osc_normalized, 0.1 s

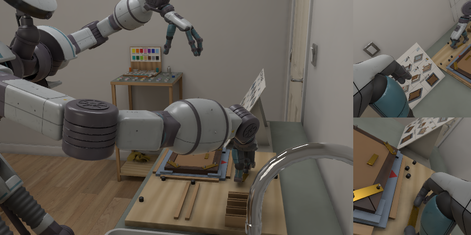R 838 20 22, 1 0 -100, 26 97 0, 29, tips 24 24 137, 24 93 138, 9 54 86. L 553 475 371, 0 0 -100, -97 25 0, 119, tips 21 14 152, 30 -130 154, 6 -130 154. Base. Camera 855 -1153 574, -19 94 -29, 98 19 -2

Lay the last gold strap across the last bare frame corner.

[-0.012, 0.006, 0.030, 0.000, 0.000, 0.000, 0.76, 0.000, 0.000, 0.000, 0.000, 0.000, 0.000, 0.000, 0.000, 0.000, 0.000, 0.000, 0.000, 0.000, 0.000, 0.000, -1.00, 0.000, 0.000, 0.000, 0.000, 0.000, 0.000, 0.000, 0.000, 0.000, 0.000, 0.000, 0.000]
